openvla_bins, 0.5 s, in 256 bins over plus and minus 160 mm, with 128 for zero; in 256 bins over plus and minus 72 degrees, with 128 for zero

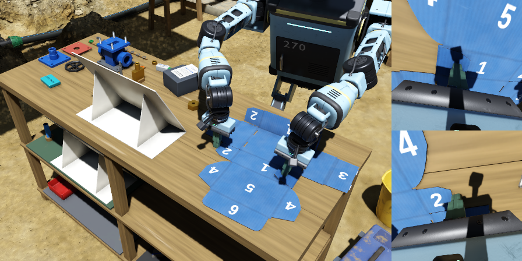R 77 49 1384, -2 76 64, -84 -36 40, 0. L 299 137 1266, -12 72 69, -82 -46 33, 0. Base. Camera 924, 1 -78 -63

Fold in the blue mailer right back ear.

141 107 100 128 128 128 0 128 128 128 128 128 128 0 128 128 128
